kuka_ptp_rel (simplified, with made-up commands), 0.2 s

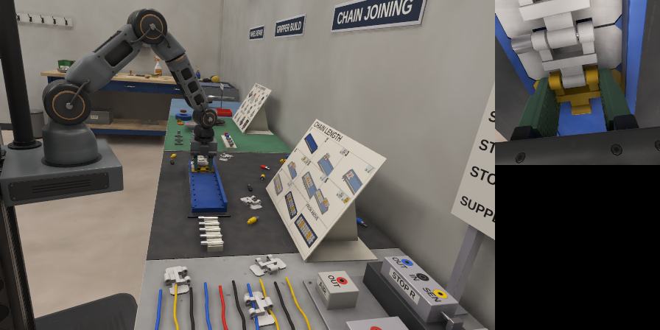R joints -1 40 111 0 30 -68, 486 10 41, 0 0 -100, 94 -35 0, 42. Torso joints 581. Base. Camera 8 -1018 456, 52 79 -33, 85 -52 8

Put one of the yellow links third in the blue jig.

PTP_REL {A1 -0.01, A2 0.04, A3 -0.03, A4 0.17, A5 -0.06, A6 -0.11}
GRIP(52.6)
